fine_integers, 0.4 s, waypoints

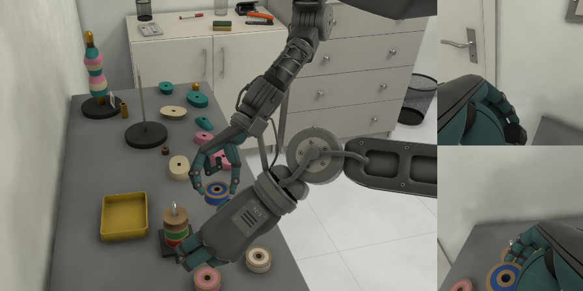R 322 49 138, 19 62 -76, 96 -29 0, 47, tips 15 16 124, 24 78 125, 6 78 125, -10 43 56. L 426 262 237, 38 -46 -81, -78 -63 -1, 24, tips 16 -26 124, 24 -65 125, 7 -66 125, -11 -43 56. Base. Camera 517 650 702, -26 -77 -58, -95 31 0
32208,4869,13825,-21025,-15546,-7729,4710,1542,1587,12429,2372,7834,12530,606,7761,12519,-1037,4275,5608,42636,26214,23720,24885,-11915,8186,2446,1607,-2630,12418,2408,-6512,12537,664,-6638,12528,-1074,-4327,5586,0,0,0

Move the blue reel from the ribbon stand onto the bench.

30707,5032,5356,-21343,-15235,-7852,3210,1628,3209,12191,2283,6969,12433,622,6849,12328,-1033,4193,5638,42662,26205,23747,24886,-11914,8201,959,1816,-5423,11423,2179,-5114,12086,597,-5314,11995,-1077,-4335,5588,-7,-2,0
